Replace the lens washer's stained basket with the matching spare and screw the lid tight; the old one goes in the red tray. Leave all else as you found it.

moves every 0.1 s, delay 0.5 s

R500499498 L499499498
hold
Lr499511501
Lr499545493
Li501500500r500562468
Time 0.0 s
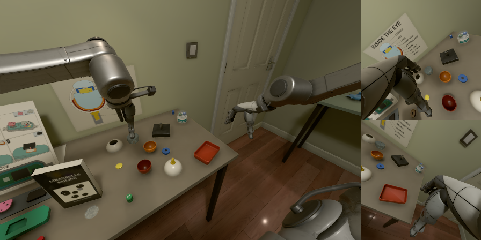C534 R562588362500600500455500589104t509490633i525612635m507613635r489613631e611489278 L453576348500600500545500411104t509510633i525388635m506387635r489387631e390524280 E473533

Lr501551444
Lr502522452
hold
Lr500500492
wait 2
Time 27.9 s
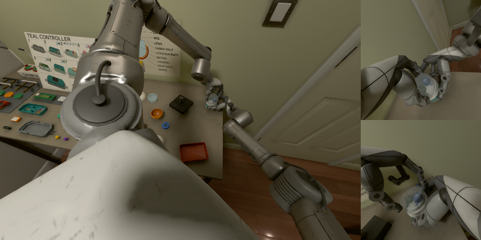C555 R550651388425547546552501585064t512508634i526587635m508588635r489547560e581605258 L548641388500600500413500451062t512488634i526411635m507410635r489456571e464530372 E550554

Rt504548489 L501498499501448501500t501480498r500499497e540512501
Rt504548489 L501498499501447501500t501480498i498510499r500499497
Rt504548489 L501497499501447501500t501480498m499508499r500499497
Rt504548488 L500497499500447501500t501479497i499509499
Rt504548488 L500498499500448501500t501479497r500499498
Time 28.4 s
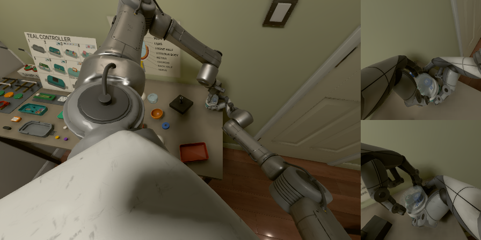C555 R550652388424547545552501586064t512508634i526587635m508588635r489547560e581604258 L548641388500600499449499414060t512488634i526412635m507412635r489456565e465535373 E550554

Rt504548489 L500497498501448501500t501479498r500499499
Rt504548489 L500497498501447501500t501479498
Rt504548489 L500497499500447500500t501479497
Rt504548488 L500497499500448500500t501479497
Rt504548489 L500497499500448500500t501479497
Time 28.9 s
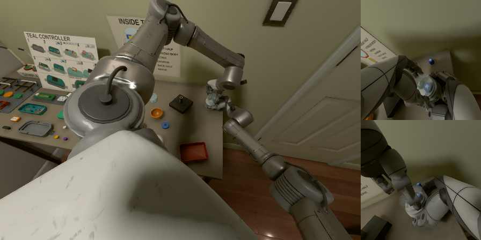C555 R549651388424547545552501586064t512508634i526587635m508588635r489547560e581604258 L548640388501600499544499410060t512488634i526413635m507412635r489455561e484542373 E550554

Rt504548489 L500497499500453500500t501479497
Rt504548489 L500497499500462500500t501480497
Rt504548489 L499497498500478500500t501480497
Rt504548489 L499497498500492500500t501480497m500509498
Rt504548489 Lt501480497
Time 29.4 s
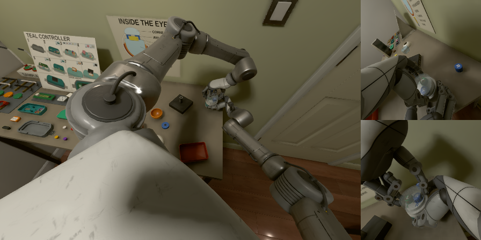C555 R549651388424547545552501586064t512508634i526587635m508588635r489547560e581604258 L548639387500600500599500486059t512488634i526412635m507412635r489454560e497553370 E550554

Rt504548489 Lt501480497
Rt504548489 L500497499t501485499i499508500m500507499
Rt504548489 Lt500495500i500503500m500502500
Rt504548489 Lt500501500i500500499m500499500
Rt504548489 Li500499500
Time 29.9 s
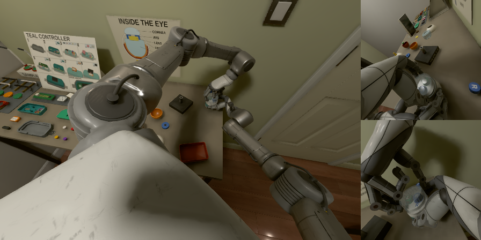C555 R549651388424547545552501586064t512508634i526587635m508588635r489547560e581604258 L548639387500600500595500532059t512488634i526412635m507412635r489454560e499560368 E550554

Rt504548489
Rt504548489 Lt500501500i500499500m500499500
Rt504548489 Lt500503500i500497500m500497500
Rt504548489 Lt499506500i500495500m500494500r500501503
Rt504548489 Lt499504500m500496500r500501506
Rt504548489 Lt500501500i499498500r500501506
Rt504548489 Lr500501506
Rt504548489 Lr500501505
